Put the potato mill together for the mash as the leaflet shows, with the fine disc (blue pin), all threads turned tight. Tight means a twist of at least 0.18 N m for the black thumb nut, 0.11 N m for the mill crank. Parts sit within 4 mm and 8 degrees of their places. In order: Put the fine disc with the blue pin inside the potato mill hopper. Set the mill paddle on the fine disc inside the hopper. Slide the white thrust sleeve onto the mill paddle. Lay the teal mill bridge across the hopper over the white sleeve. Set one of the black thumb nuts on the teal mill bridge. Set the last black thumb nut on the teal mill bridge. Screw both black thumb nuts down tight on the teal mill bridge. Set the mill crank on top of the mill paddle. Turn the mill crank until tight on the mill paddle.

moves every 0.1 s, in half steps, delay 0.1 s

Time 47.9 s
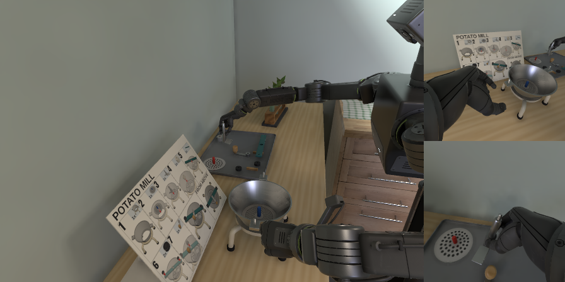C529 R506642520474590465420500560008t513524604i513552606m506538552r492536547l482535543e611605534 L529620350522576561594500467023t513486604i513436605m505464562r492466556l483467550e612573297

R528456353498478500500e487492494
R528458353498478500500e478488490
R528458351498478500500
R528458353500478500500
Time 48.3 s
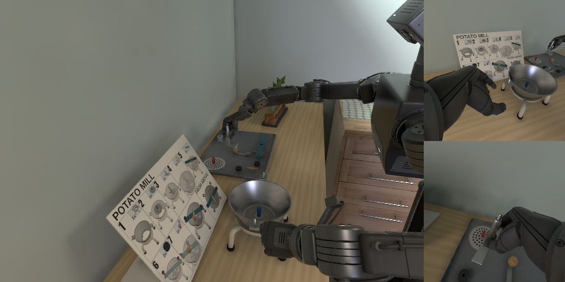C529 R509636497477590463414499551008t513524604i513552606m506538552r492536547l482535543e609603533 L529620350522576561594500467023t513486604i513436605m505464562r492466556l483467550e612573297

R528458353500476500500
R528458353500476498500
R528458353500478498500
R528458353500478500500e446488454
